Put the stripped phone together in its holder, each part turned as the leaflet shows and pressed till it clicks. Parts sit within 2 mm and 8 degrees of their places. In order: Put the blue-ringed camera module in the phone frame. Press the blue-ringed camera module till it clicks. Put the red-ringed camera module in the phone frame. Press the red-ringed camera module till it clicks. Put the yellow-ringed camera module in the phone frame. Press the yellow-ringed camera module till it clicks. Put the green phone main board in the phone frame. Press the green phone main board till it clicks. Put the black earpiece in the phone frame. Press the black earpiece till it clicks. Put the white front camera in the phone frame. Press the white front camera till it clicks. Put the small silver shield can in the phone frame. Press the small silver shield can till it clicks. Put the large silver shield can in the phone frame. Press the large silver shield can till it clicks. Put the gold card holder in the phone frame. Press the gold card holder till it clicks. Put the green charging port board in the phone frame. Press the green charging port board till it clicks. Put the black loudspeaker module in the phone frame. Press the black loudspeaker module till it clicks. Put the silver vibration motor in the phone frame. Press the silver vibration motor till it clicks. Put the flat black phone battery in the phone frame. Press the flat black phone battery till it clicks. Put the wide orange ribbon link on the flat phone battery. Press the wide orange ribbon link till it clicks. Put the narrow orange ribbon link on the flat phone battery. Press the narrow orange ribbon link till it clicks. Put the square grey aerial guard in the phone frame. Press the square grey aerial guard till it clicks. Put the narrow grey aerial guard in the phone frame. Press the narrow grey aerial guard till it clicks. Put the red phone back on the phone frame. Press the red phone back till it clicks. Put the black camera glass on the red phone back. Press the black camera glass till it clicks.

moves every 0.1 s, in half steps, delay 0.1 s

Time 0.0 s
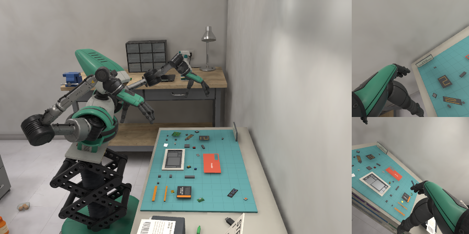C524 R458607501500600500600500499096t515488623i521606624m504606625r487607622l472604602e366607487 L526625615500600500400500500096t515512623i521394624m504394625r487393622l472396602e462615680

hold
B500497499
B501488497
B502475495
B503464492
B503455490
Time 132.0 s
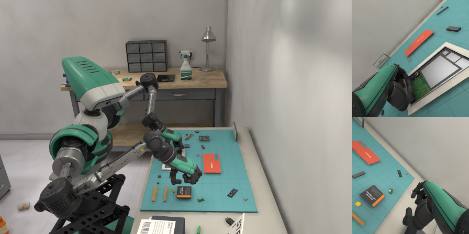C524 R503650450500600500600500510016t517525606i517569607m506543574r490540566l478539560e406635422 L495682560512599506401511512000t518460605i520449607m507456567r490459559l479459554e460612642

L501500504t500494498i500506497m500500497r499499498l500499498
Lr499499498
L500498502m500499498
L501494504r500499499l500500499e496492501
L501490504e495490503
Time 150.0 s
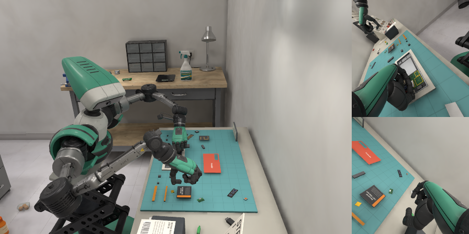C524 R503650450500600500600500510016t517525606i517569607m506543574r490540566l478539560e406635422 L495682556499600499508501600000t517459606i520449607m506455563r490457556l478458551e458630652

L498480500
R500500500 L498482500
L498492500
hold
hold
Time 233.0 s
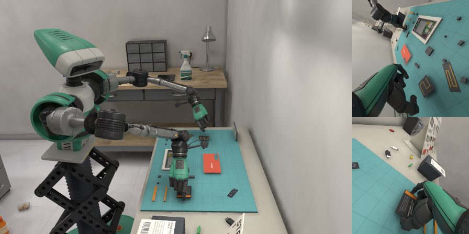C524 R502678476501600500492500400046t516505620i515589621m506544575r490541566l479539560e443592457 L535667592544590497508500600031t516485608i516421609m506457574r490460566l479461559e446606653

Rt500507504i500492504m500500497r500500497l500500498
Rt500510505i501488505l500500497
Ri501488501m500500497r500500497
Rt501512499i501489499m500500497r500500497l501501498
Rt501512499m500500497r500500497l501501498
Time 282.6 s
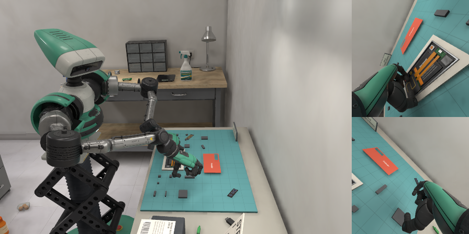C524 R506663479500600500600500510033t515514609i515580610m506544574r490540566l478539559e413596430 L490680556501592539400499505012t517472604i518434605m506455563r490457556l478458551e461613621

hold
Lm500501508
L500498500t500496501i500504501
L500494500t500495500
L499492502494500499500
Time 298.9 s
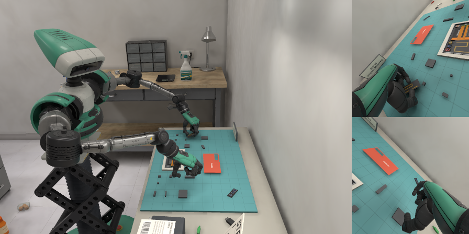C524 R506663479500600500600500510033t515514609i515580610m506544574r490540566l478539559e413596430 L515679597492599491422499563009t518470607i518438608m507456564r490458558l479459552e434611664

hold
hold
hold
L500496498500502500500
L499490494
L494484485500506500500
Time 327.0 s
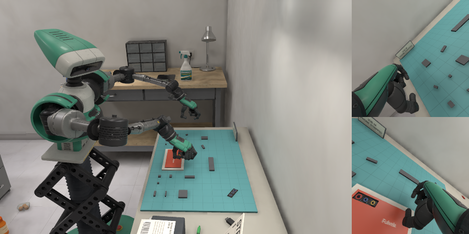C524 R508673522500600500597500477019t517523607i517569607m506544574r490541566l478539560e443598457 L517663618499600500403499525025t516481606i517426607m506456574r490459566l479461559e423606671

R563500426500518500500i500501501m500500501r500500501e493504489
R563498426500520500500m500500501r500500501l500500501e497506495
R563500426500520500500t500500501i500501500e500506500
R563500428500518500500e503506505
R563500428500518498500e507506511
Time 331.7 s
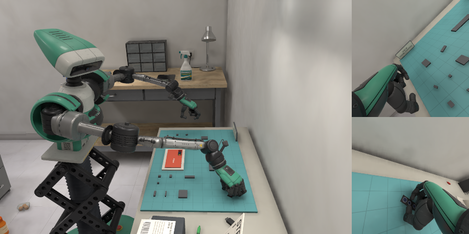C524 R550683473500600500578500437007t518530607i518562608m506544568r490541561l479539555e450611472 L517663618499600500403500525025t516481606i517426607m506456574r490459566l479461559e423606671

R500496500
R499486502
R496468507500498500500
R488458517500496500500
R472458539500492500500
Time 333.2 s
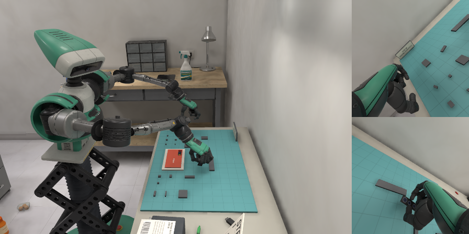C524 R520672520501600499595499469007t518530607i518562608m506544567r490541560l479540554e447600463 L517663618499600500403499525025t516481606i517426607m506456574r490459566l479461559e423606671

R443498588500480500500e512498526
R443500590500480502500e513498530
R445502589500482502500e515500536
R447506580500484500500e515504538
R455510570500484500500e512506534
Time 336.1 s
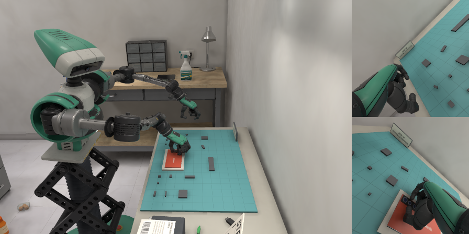C524 R500680553500600499600500493010t518528607i518564608m506544567r490541560l479540554e452604477 L517663618499600500403499525025t516481606i517426607m506456574r490459566l479461559e423606671

hold
hold
R500496500
R500492500
Ri500501500m500500502r500500501l500500501
Rt499501500i499501500m500500504r500499503l500499502
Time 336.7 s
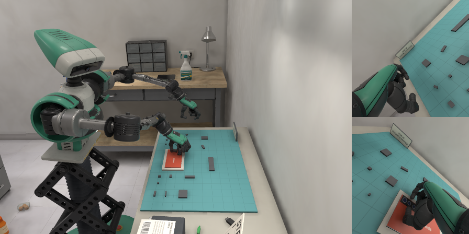C524 R500679553500600499600500492012t518527607i518565608m506544568r490541561l479540555e452604477 L517663618499600500403499525025t516481606i517426607m506456574r490459566l479461559e423606671

Rm500500505r500499504l500499503
Rm500500504r500499503
Rt500504499i500496500m500500503r500500503l500500503
R498498499501500498500t500505499
Rt500505500i500495500
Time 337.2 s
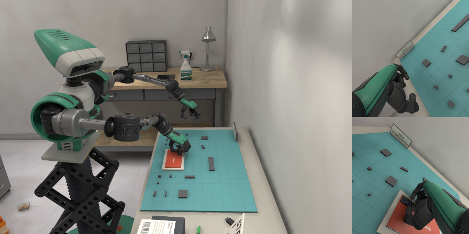C524 R500679553500600500600500493007t517531606i518563608m506543574r490540566l478539559e452604477 L517663618499600500403499525025t516481606i517426607m506456574r490459566l479461559e423606671

R498500499499500496500i501495500
R500500500499502496500i501495500
R500500500501500496500t500501500i501495500
R500498500501500496500t500502500i500495500
R498500499501500496500t500503500i500495500
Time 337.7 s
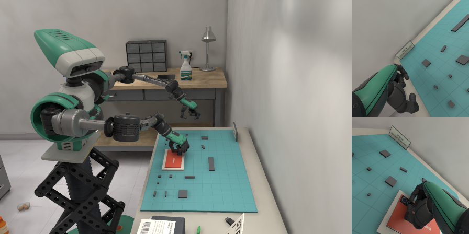C524 R500679552504600500600496492000t517534607i519556608m506543574r490540566l478539559e452604476 L517663618499600500403499525025t516481606i517426607m506456574r490459566l479461559e423606671

R498500500499500496500t500503500i500495500
R498500500499500496500t500504500
hold
R500500498501500496500t500504500
R500500498t500505500
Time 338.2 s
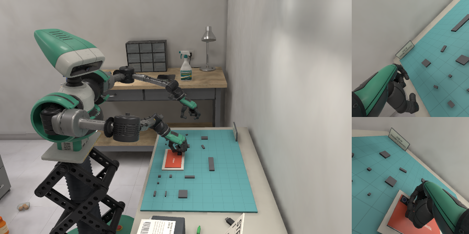C524 R500679552508600500599492492000t517539607i519552608m506543574r490540566l478539559e452604476 L517663618499600500403499525025t516481606i517426607m506456574r490459566l479461559e423606671

R498504499500500498500t500500499i500499499
R498510499t501502498i501496498m500500499r500500499
R500514498t501504497i501494497m500500497r500500497l501500497
R498516499t501506497i501493496e501500504
R498520499i501494497m500500497r500500497
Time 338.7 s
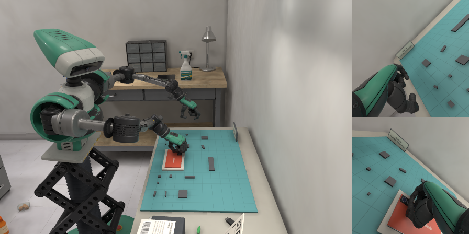C524 R500680552509600500599491492000t518540605i519551607m507544572r490540564l479539557e452604476 L516663618500600500403500525025t516481606i517426607m506456574r490459566l479461559e423606671

R498522499m500500497r500500497l501500498
R498526499m500500497l501500498
R497528497m500500497r500500497l500500498
R502500500500500500500m500500497r500500497l500500498
R502500500499500502500m500500497l500500498
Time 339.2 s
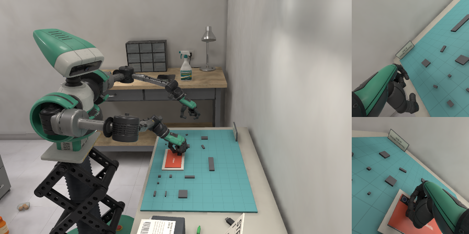C524 R500680552509600500599491492000t518540605i519551607m507544567r491540560l479539554e452604476 L516663618500600500403500525025t516481606i517426607m506456574r490459566l479461559e423606671

Rm500500497r499501498l500501498
Rm500500497
Rm500501498r500501498l500501499
Rr500501499l500501499
R498502500r500501499
R498490500t500502500i500498500m500501499r500501499l500501499
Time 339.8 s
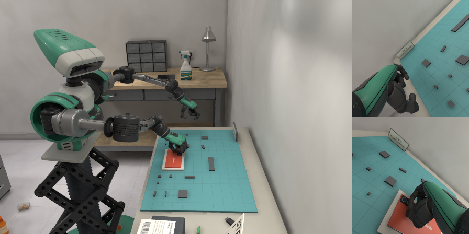C524 R500680552509600500599491492000t517540606i519550607m507545563r490541557l478541552e452604476 L517663618499600500403500525025t516481606i517426607m506456574r490459566l479461559e423606671

R498480499i500499500m500500501r500501501l500500501
R500482498t500501499m500499503r500500502l500500502
Rm500499504r500500503l501499502
Rl501499502
Rm500500502
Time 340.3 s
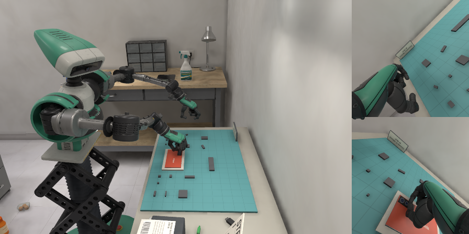C524 R500677552509600500599491492000t517539606i519551608m507544566r490542559l479541553e452603475 L517663618499600500403499525025t516481606i517426607m506456574r490459566l479461559e423606671

R500496500r500500501
R500480500t500497501i499505500m500500502r500500502l500500502
R500462498t500489501i498516501m499501503r499500503l500500503
R498440492t499481501i497521500m499501504r499501503l500500503e494464485
R498422482500498502500t499484500i498518500r500500502e490454474
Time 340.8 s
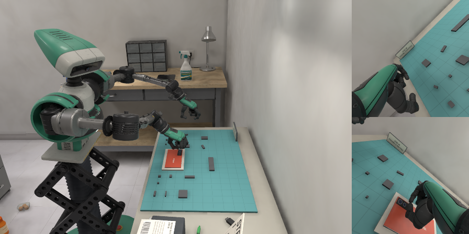C524 R500671552509600500599491492005t517532607i518561608m506544569r490542562l479540556e451599474 L517663618499600500403499525025t516481606i517426607m506456574r490459566l479461559e423605671

R498416466i499510499m500500502r500500502l500500502e482454457
R498424449499496502500m500499503e474464444
R498444431499492504500i500501500r500499501e463472429
R498468414499490506500r500499501l500499501e452482417
R500482405501492504500i500499500e446494418
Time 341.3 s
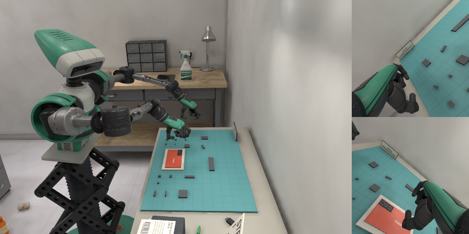C524 R499653538507600500600493497025t516520607i516575608m506544574r490541565l478540559e442590457 L517663618499600500403500525025t516481606i517426607m506456574r490459566l479461559e423605671

R499498402499492504500r500499501e443506423
R499502402499490506500l501500500e438506428 L500500500
R498502404499490506500e435506435
R500500412499492504500e437506443
R500500422499494504500
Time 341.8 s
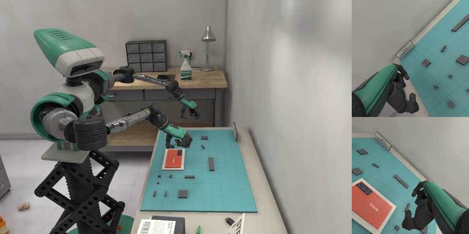C524 R499652512502600500600498505024t516519607i516574608m506544574r490540566l479539560e426591438 L517663618499600500403499525025t516481606i517426607m506456574r490459566l479461559e423605671

R500500438499494504500
R499500453
R499500471500498500500
R498500484500498500500
R499500494
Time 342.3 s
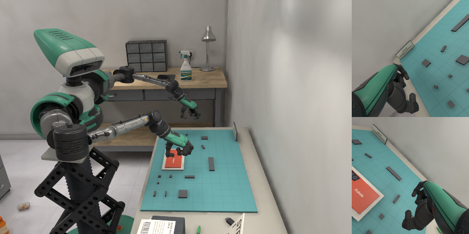C524 R499652499500600500600500509024t516519607i516574608m506544574r490540566l479539560e418593432 L517663618499600500403499525025t516481606i517426607m506456574r490459566l479461559e423605671

R500500498
hold
R500500498
hold
hold
hold
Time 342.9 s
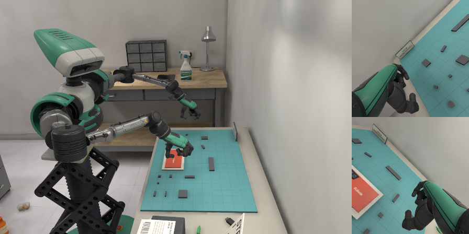C524 R499652498500600500600500510024t516519607i516574608m506544574r490540566l479539560e417593432 L517663618499600500403499525025t516481606i517426607m506456574r490459566l479461559e423605671

hold
hold
hold
hold
hold
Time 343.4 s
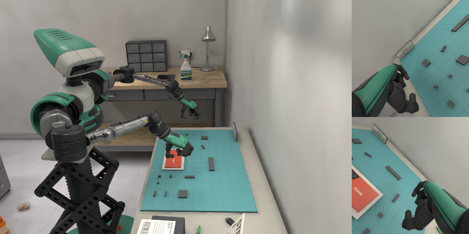C524 R499652498500600500600500510024t516519607i516574608m506544574r490540566l479539559e417593432 L517663618499600500403499525025t516481606i517426607m506456574r490459566l479461559e423605671

hold
hold
hold
hold
hold
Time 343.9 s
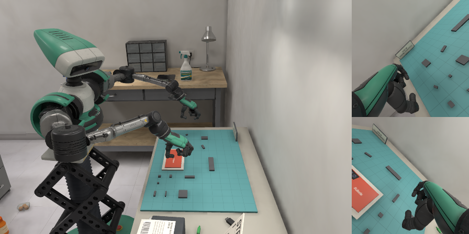C524 R499652498500600500600500510024t516519607i516574608m506544574r490540566l479539560e417593432 L517663618499600500403499525025t516481606i517426607m506456574r490459566l479461559e423605671

done
